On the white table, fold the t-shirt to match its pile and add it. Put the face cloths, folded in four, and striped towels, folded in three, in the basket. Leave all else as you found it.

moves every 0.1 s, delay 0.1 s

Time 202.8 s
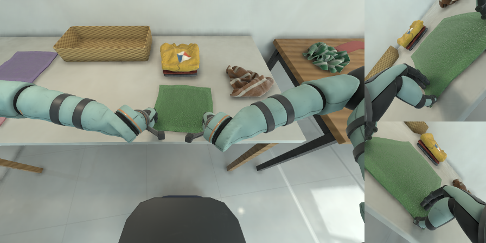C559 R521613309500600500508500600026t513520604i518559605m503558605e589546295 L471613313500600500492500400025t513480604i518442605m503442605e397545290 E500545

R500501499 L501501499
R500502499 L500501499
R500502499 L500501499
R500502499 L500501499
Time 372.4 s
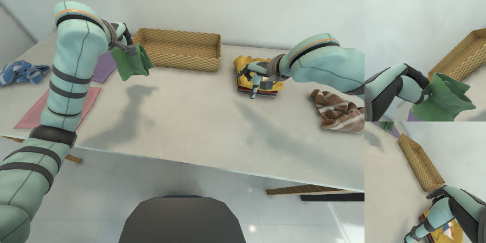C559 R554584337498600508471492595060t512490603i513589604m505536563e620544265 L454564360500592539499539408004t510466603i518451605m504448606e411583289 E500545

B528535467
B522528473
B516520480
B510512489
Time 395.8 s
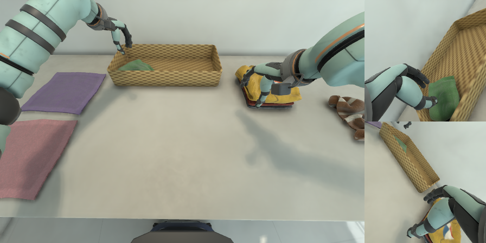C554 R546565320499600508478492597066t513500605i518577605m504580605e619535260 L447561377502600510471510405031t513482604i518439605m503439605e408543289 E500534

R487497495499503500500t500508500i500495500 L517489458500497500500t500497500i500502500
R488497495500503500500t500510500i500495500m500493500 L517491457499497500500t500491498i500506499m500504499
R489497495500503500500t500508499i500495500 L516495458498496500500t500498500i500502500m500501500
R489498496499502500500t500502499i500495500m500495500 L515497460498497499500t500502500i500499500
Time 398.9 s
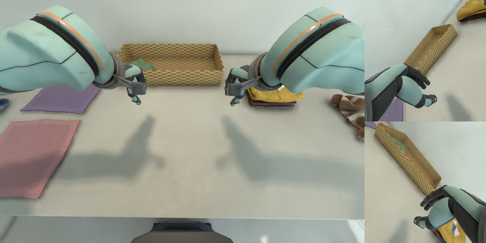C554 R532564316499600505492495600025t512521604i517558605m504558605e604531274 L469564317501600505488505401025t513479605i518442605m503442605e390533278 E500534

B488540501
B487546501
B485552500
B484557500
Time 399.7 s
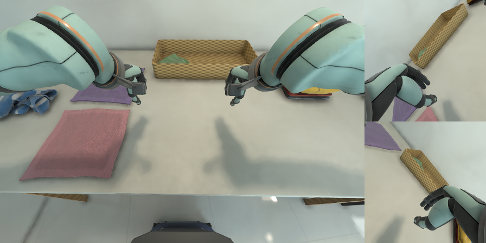C554 R532564316500600505492495600025t512521604i517558605m504558605e603531273 L470564318501600505488505401025t513479605i518442605m503442605e389533277 E500534

B481567500
B481566500
B481565501
B482562501
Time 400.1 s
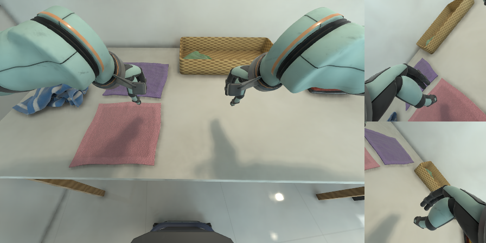C554 R532564316500600505493495600025t512521604i517558605m504558605e603531274 L470564318501600505488505401025t513479605i518442605m503442605e390534278 E500534

B483558500
B484555500
B485550501
B487545501
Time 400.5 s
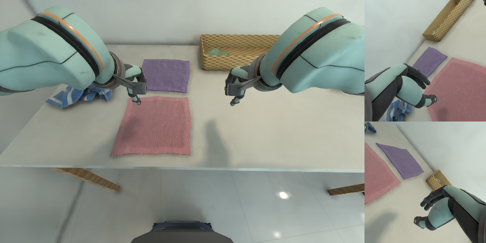C554 R532564316500600505493495600025t512521604i517558605m504558605e607531275 L470564318501600505488505401025t513479605i518442605m503442605e394534279 E500534

B489538500
B491531500
B493524500
B495517500
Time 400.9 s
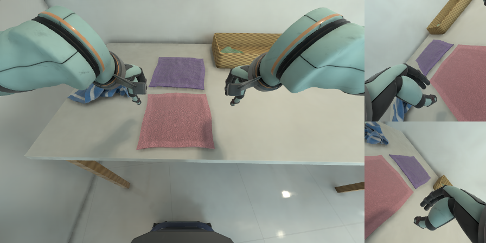C554 R532564316500600505493495600025t512521604i517558605m504558605e607531274 L470564318501600505488505401025t513479605i518442605m503442605e393534279 E500534

B497509500
hold
hold
hold
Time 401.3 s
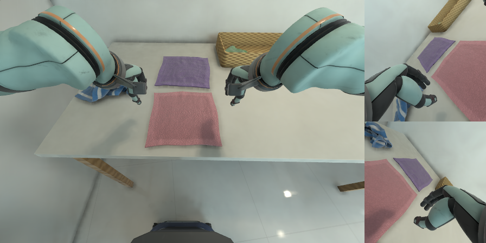C554 R532564316500600505493495600025t512521604i517558605m504558605e607531275 L470564318501600505488505401025t513479605i518442605m503442605e394534279 E500534

hold
hold
hold
hold
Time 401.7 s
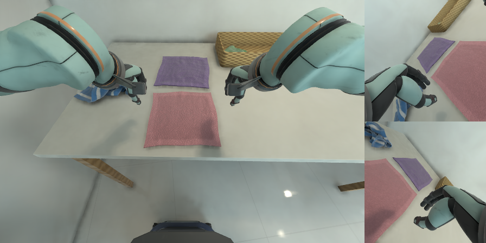C554 R532564316500600505492495600025t512521604i517558605m504558605e607531274 L470564318501600505488505401025t513479605i518442605m503442605e393533279 E500534

hold
R498502496 L501502495
R495505492499501500500 L502505491499499500500
R492510488 L503509488499498500500
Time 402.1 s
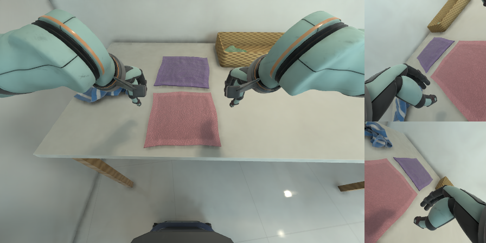C554 R531565315500600505493495600025t512521604i517558605m504558605e606531275 L470565316501600505488505401025t513479605i518442605m503442605e393534279 E500534

R491514485498501500500 L505514484499498500500
R490518482498501500500 L506519482498498500500
R489521481498502500500 L506521481497498501500
R489523482498502500500 L506523481498497501500
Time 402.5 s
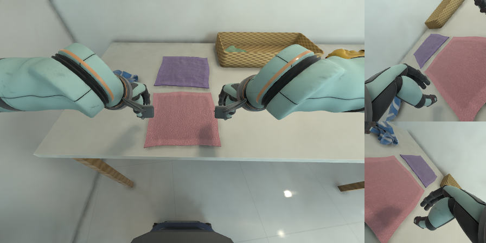C554 R527573309500600503495497600025t512521604i517558605m504558605e604532277 L472573310500600502491502400025t513479605i518442605m503442605e395535280 E500534

R491524484498501500500 L506524482498497500500
R492526484 L506526483499497500500
R493527485 L505526485500498500500
R496525489 L503524490
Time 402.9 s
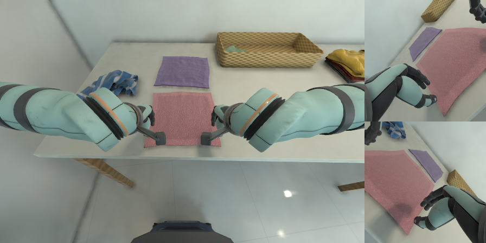C554 R523586301500600501496500600025t512521604i517558605m504558605e598538282 L475586302500600500496500400025t513479605i518442605m503442605e399540284 E500534

R498522494 L502522495499499500500
R499517498 L501517498
R500511499 L500511499
R500505498 L500505498
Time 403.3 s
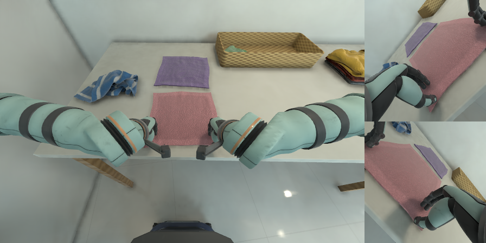C554 R523595300500600500496500600025t512521604i517558605m504558605e598544283 L475594301500600499497499400025t513479605i518442605m503442605e400545284 E500534

hold
R500499499 L500499499
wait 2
R500499499 L500499499
R500501499 L500500499
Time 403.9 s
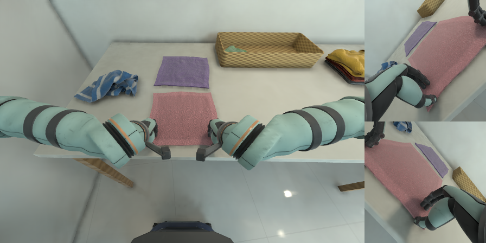C554 R523595300500600500496500600025t512521604i517558605m504558605e598545283 L475595301500600499497499400025t513479605i518442605m503442605e400546284 E500534

R500502499 L500500499
R500502499 L500500499
R499501499 L500500499
R499502499t500502500i500498500m499499500 Lt500499500i500501500m500502500
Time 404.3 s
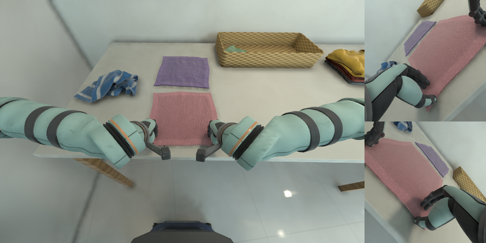C554 R523596300500600500496500600025t512521604i517558605m504558605e598546283 L475596301500600499497499400025t513479605i518442605m503442605e400547284 E500534

Rt501506499i500496499 L500500499t500493498i500503499
R500501499t501512497i500493498m500498499 L500500500t501487497i500507499m500504499
R500501500t502516495i500490497m500496499 Lt501483495i500510497m500505498
Rt501512496 L501500500
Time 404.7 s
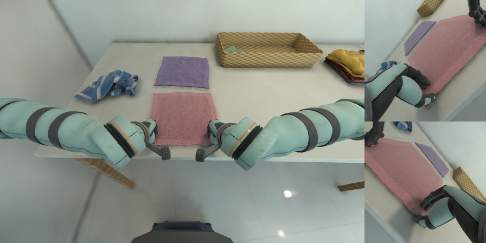C554 R523597300500600501496499600013t513529603i517554604m503556604e598547283 L475596301500600500497500400012t513471603i518447604m503445605e400547284 E500534

R500500500i500494499m500498500 L501500500i500506498m500504499
R500501500t500505499i500495499m500499500 L500499500
Ri500495499m500499500 L500499500t501495498
R500501500t500506499i500494499m500498501 L500500501t500494498i499506499
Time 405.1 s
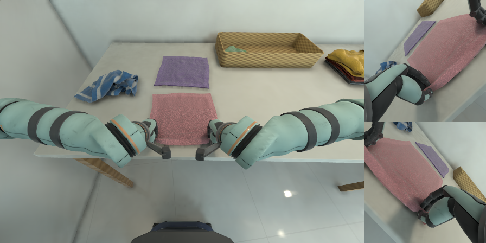C554 R523597301500600501496499600005t514534601i517550603m504552603e598547283 L475597302500600499497499400003t514465601i518450603m503448603e400547285 E500534

Rt500506498m500498500 Lm500502500
R501502501t500507498m500498500 L500500501
R501502501t500508497i500493498m500497500 L500501501t501492498i500507498m500503500
R500501501 L500501501
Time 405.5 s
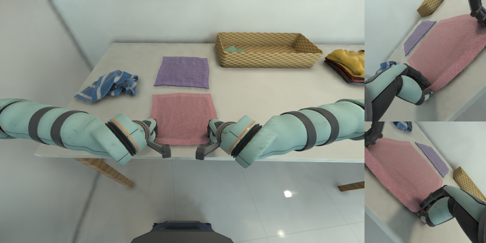C554 R523597302500600501496499600003t514534602i517549604m504551603e598547283 L475597302500600500497500400003t513466602i517451604m503450604e400548285 E500534

L500501502
R500502501t500509497i500493498 Lt501491497i499508498
R500502501 L500501501m500502500
R500501501m500498500 L500501501m500502499
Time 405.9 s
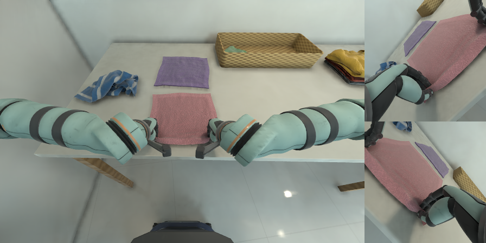C554 R523597302500600501496499600002t514534602i518548604m504549604e598547283 L475597303500600500497500400002t514466602i517451604m503451604e400548285 E500534

Ri499493498 Lt501490496i500508497m500503499
R500502500
Rt501510497
Ri500493498
R501502500m500498499 L500500501
Ri500492497
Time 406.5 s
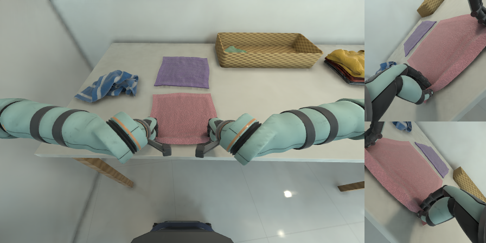C554 R523597302500600501496499600002t514534603i518548604m504549604e598547283 L475597303500600500497500400002t514466602i518451604m503451604e400548285 E500534

Rt501511496 L500501500
hold
R500501500 L500500500
R500498500499500500500 L500497500
R500493501 L500492501
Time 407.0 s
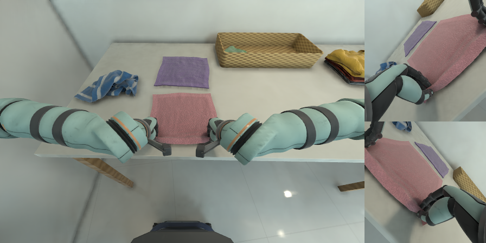C554 R523597302500600500496500600002t514534603i518548604m503548604e598547283 L475596303500600499497499400002t514466602i518451605m503451604e400547285 E500534

R500487503498500500500 L500486503499499500500
R500481504498500499500i499491497 L499481503498499500500
R500478505497500499500 L499478505498499500500
R499477508497500500500 L500477508497499500500
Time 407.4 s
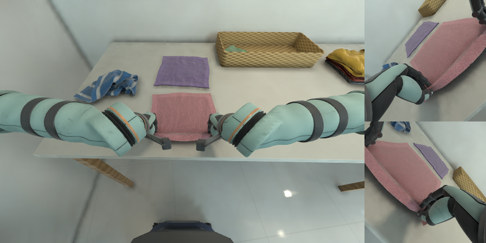C554 R523592303500600498496502600002t514534603i518549605m503548604e598543282 L475591304500600498498498400002t514466602i518451605m503451604e400543284 E500534

R499478511497500500500m500497499 L500479510497499500500
R500480513497500500500 L500480513497499500500
R500482515497500500500 L499481516
R500483518498500500500 L499482518498500500500
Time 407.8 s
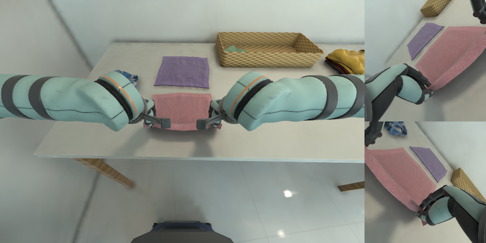C554 R522582309500600492496508600002t514534603i518548605m503548604e598536282 L475582310500600493499493400002t514466602i518451605m503451604e400536284 E500534

R499485520498500500500 L499485519497500500500t501489496
R499487522497500500500 L499488521497500500500
R499491522497500500500 L500492522498500500500
R500495522498500500500 L500495522498500500500i499509497
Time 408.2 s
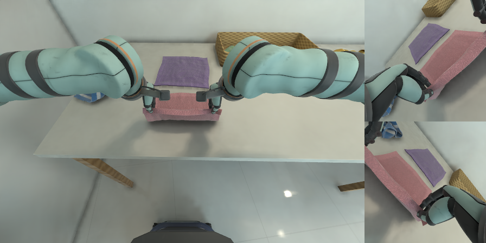C554 R522576319500599487496513599002t514534603i518548605m503548604e596535284 L475576319500599488499488401002t514466603i518451605m503451604e402535285 E500534

R500497523498500500500 L499496522498500500500
R499497524498500500500 L499497523498500500500
R499498524498500499500 L499498523498500500500m501503499
R499499523498500499500 L499498522498500500500
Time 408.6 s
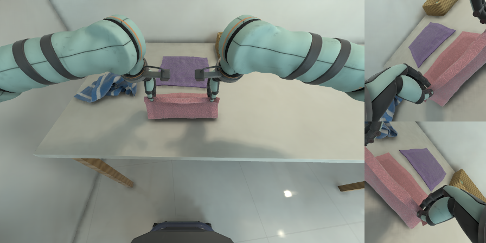C554 R522575329501599483496517598002t514534603i518548605m503548604e591536286 L475575329500599484499484401002t513466603i517451605m503451604e405537287 E500534

R500501522498501500500 L499501522498500500500
R500504522498500500500 L499504522498500500500e512513507
R499508522498500500500 L500508521498500500500
R499511521498500500500 L500512521498500500500
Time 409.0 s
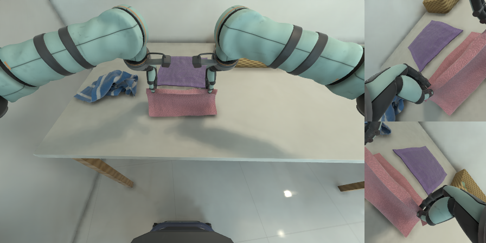C554 R522577340501598479496521598002t514534603i518548605m503548604e586539289 L474576340500598480499480402002t513466603i517451605m504452604e410541289 E500534

R500513518498500500500 L499514518498500500500
R500515514498500500500i499491497 L499515514498500500500
R500517512498500500500 L500516511497500500500
R500518510498500500500 L500518510497500500500
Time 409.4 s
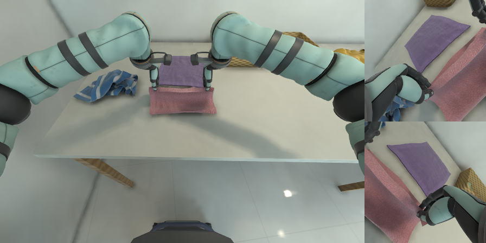C554 R522583347501597474496526597002t513533603i517548605m503547604e581544291 L474583347500597475499475403002t513466603i517451605m504452604e415545291 E500534

R500519507498500500500t501512495 L500519507498500500500
R500518505498500500500 L500517504498500500500
R500513502 L499513502
R500508500499500500500 L499509501
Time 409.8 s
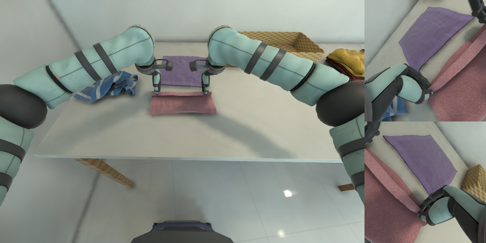C554 R522592351501596471496529596002t513533603i517548605m503547604e578548291 L474591350499596471499471404002t513466603i517451605m504452604e417549291 E500534

R500504499 L500504499500500500500
hold
hold
R500498499
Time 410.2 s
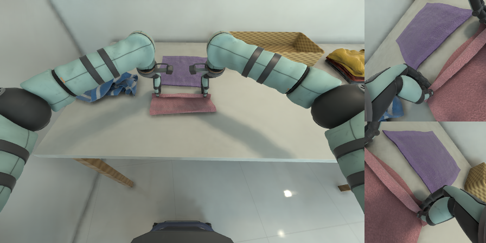C554 R521594351501595470496530595002t513533603i517548605m503547604e578549292 L474594351500596471499471404002t513466603i517451605m504452604e417550292 E500534

hold
L500498499
R500498499
R500497499t501508497i500494498m500499500 L500497499t501493498i500506498m500501500
Rt500499500i501500500m500503501 Lt500501500i500500499m500498500
Rt500492501i501506500m500506501 L500497499t499508502i501495501m500495501
R500497499t499493501i500505500m500505501 L500497499i501497501
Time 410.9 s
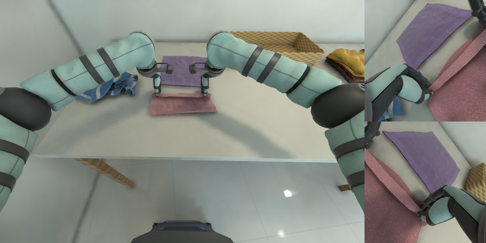C554 R521593351501595470496530595003t513533603i517548605m503548604e578549292 L474593351500596471499471404003t513466603i517451605m504451605e417550292 E500534

Rt499488501i500508501m500507501 Lt499512501i500493501m499493501
R500497498t500495501i500503501m500503501 L500497498t500504500i500498500m500498500
R500497498t500493500i500506500m500506500 L500497498t500507500i500494500m500494500
Rt500496500 L500497499
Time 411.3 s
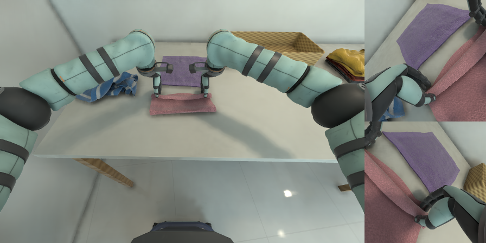C554 R521593351501595470496530595021t513522605i518555606m503555606e578548292 L474593351500596471499471404019t512477605i518445606m504445605e417550292 E500534

Rt500497500
hold
hold
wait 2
R500498498501500500500 L500498498
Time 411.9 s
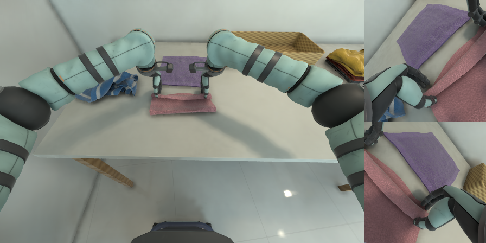C554 R521593351501595470496530595028t512519605i518559605m503559605e578548292 L474592351500596471499471404028t512481605i518440606m504440605e417550292 E500534

R499498497502500500500 L501498497502500500500
R499498496504500500500 L502498496504500500500
R498498494505500500500 L502498495505500500500
R498498494506500500500 L502498495506500499500
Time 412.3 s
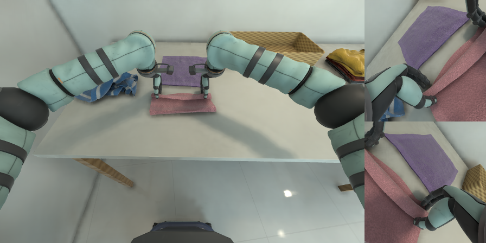C554 R521593350501597475496525597028t512519605i518559605m503559605e580548291 L475592350499597476499476403028t512481605i518440606m504440605e416550291 E500534

R498498495507500500500 L502499495506500499500
R498498495507500501500 L502499496506499500500
R498499495506500501500 L502499496507499500500
R499499495507500500500 L501499496507500500500
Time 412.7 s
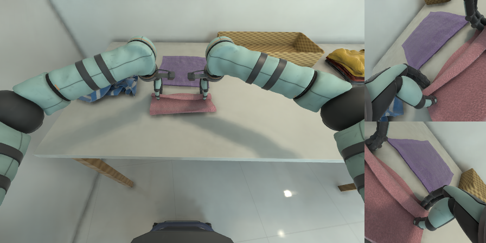C554 R520593349501599484496516599028t512519605i518559605m503559605e582549290 L476593349500599484499484401028t512481605i518440606m504440605e414551290 E500534

R499498496507500500500 L501499497507500500500
R499498497507500501500 L501499497507500500500
R500499497507500501500 L500499497506500500500
R501500498507500500500 L500499498507500500500
